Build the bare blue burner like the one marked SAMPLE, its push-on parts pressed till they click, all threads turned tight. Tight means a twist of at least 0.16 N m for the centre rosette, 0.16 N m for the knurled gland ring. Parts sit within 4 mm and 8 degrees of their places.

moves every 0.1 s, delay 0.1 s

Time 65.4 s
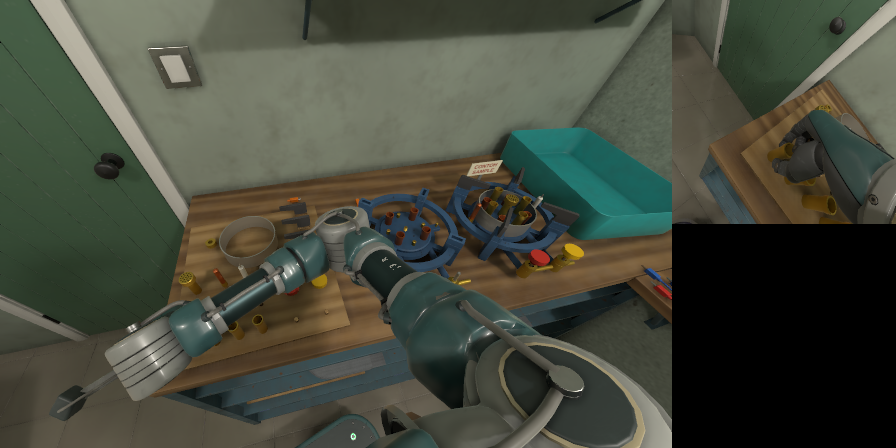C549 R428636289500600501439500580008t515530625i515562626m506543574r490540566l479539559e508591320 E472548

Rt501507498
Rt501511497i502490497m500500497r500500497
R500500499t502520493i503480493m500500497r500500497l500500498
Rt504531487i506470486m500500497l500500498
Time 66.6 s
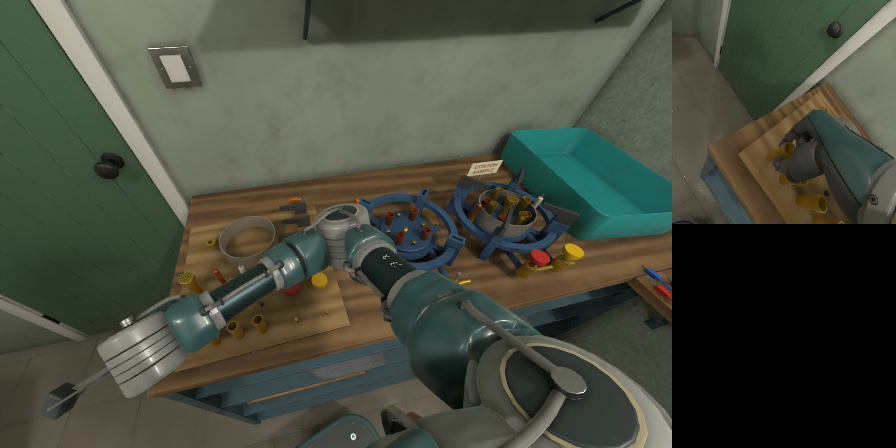C549 R428630289500600501439500579005t515533624i516560625m506544564r490541557l479541552e508590321 E472548

R519461512500501500500e514480514
R530458520500502500500r500501499e527476519
R540462527e540479519
R546469531501502500500e552483518
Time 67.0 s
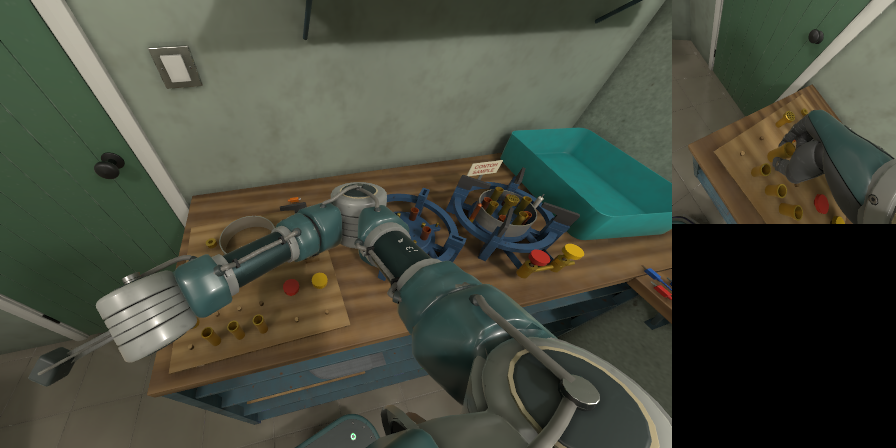C549 R438613296500600501440499580005t515533624i516560625m506545563r490542556l478542551e514582326 E472548

R550476534e560485513
R550480534500502499500e565487508
R551485534500502499500e569488501
R551488535500502500500e575488494
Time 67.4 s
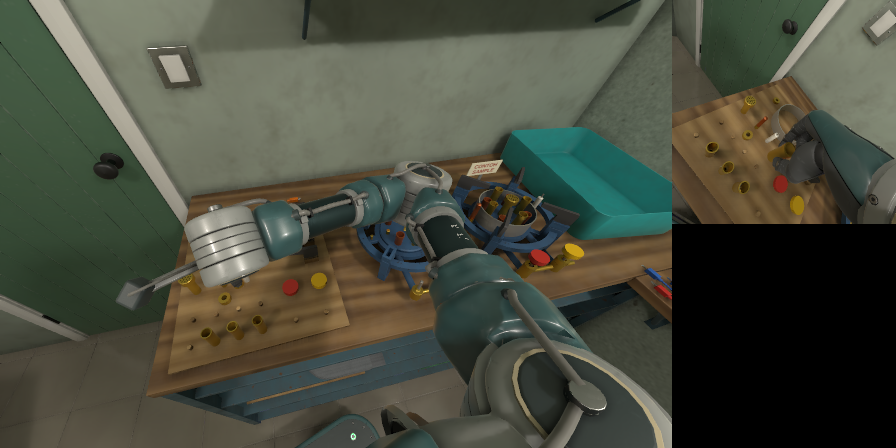C549 R459603311500600501443499582005t515533624i516560625m506545563r490542556l478542551e539575332 E472548

R552491535500502500500e577488486
R552493535501502500500e574487478
R552495536501502500500
R552497536500502499500
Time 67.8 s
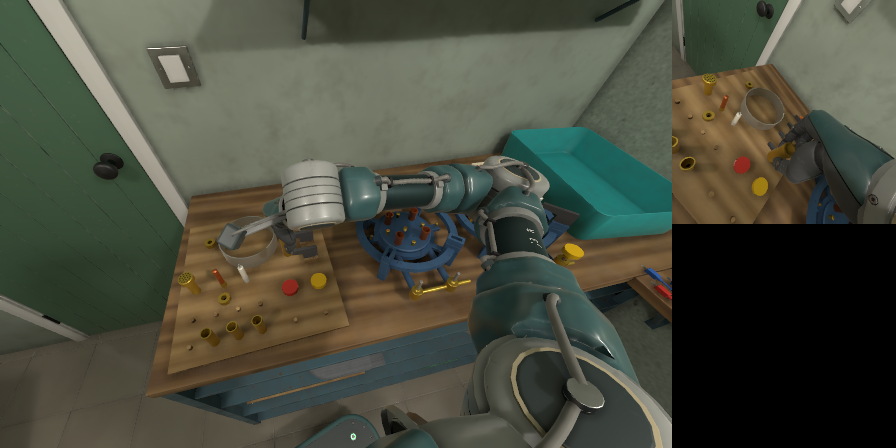C549 R482600327499600501445499583005t515533624i516560625m506545563r490542556l478542551e571569327 E472548

R553499536500502499500
R553500536501502500500
R553502536501502500500
R552505535501502500500
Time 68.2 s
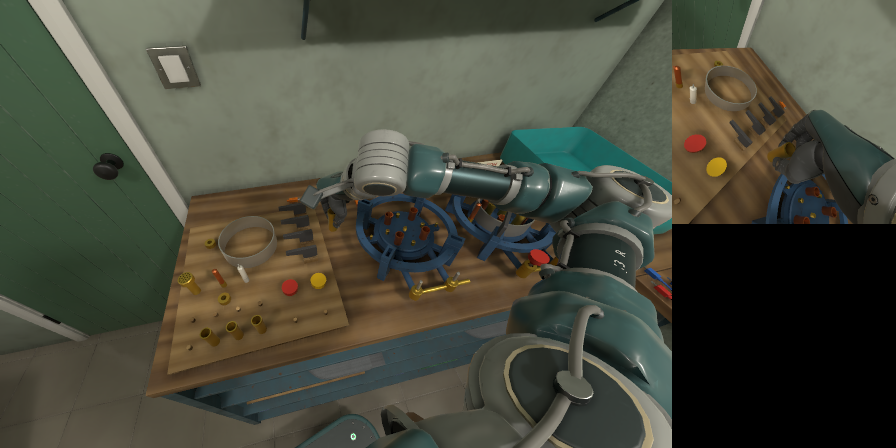C549 R505600344500600501447499585005t515533624i516560625m506545563r490542556l478542551e597563311 E472548

R552508535501502500500
R552510535500502500500
R551514535500502500500
R549518534501503500500
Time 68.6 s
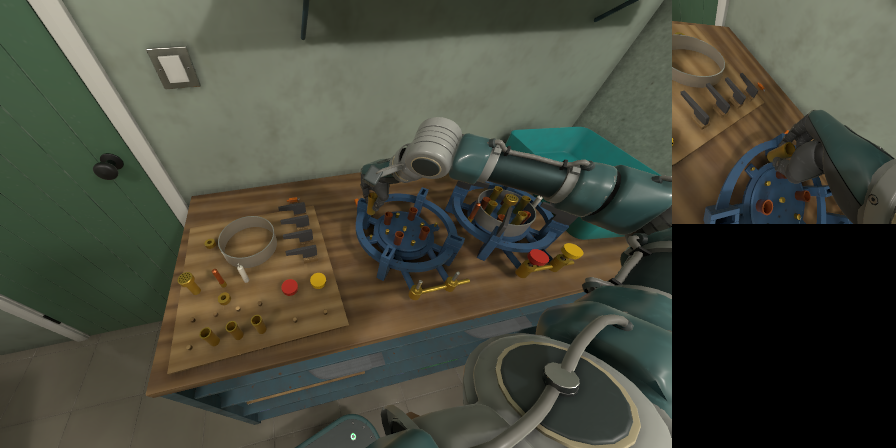C549 R528604360500600501450499586005t515533624i516560625m506545563r490542556l478542551e610556296 E472548

R544524529
R536527524501501500500
R523526515501501500500
R511523506
